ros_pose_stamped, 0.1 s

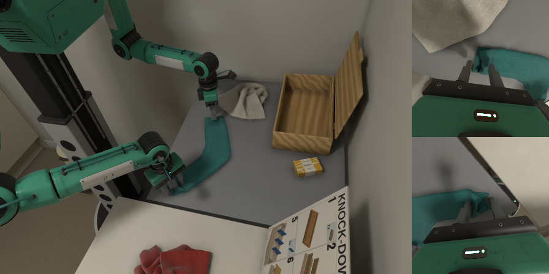R 359 -177 837, 5 6 -100, -58 -81 -8, 46. L 400 162 859, 3 -7 -100, 38 -92 7, 40. Camera 706 -623 1616, -29 63 -72, 95 28 -13
right_pose: {position: {x: 0.3590, y: -0.1769, z: 0.8373}, orientation: {x: -0.952, y: 0.303, z: -0.012, w: 0.038}}
right_gripper: {position: 0.0457}
left_pose: {position: {x: 0.3995, y: 0.1620, z: 0.8586}, orientation: {x: 0.980, y: 0.193, z: 0.008, w: 0.037}}
left_gripper: {position: 0.0399}

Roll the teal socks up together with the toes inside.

right_pose: {position: {x: 0.3594, y: -0.1769, z: 0.8337}, orientation: {x: -0.952, y: 0.303, z: -0.011, w: 0.037}}
left_pose: {position: {x: 0.3996, y: 0.1622, z: 0.8721}, orientation: {x: 0.981, y: 0.193, z: 0.008, w: 0.036}}
